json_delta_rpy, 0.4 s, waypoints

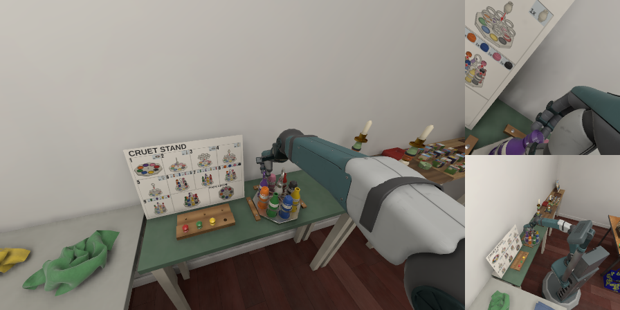R 520 319 153, 0 0 -100, 84 55 0, 15, tips 16 31 124, 24 61 126, 7 61 126. Base. Camera 19 214 570, 74 38 -55, 46 -89 0

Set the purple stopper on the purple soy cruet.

{"arm": {"position": {"x": -0.1, "y": 0.1, "z": -4.2}, "grip": 0.00, "thumb": {"thumb_x": 0.0, "thumb_y": 8.0, "thumb_z": -2.0}, "index": {"index_x": -1.0, "index_y": -4.0, "index_z": -1.0}, "middle": {"middle_x": -1.0, "middle_y": -5.0, "middle_z": -2.0}}, "base": {"forward": 0.1, "left": 0.0, "turn_left": 0.0}}
